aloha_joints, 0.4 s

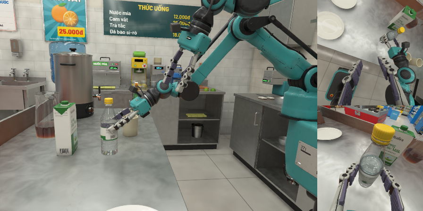R joints 5 57 141 31 38 143, 841 -171 1002, 81 24 -53, 28 -96 0, 61. L joints -20 21 109 0 67 -125, 633 -39 1187, 37 -13 -92, 52 -80 32, 50. Torso joints 256. Camera 768 596 1246, -14 -97 -21, -99 13 4
[-0.350, 0.371, 1.907, -0.008, 1.167, -2.177, 0.43, 0.090, 0.995, 2.459, 0.534, 0.666, 2.500, 0.52, 0.256]

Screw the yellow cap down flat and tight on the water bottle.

[-0.350, 0.370, 1.906, -0.009, 1.170, -2.176, 0.43, 0.113, 1.140, 2.298, 0.524, 0.652, 2.511, 0.45, 0.256]
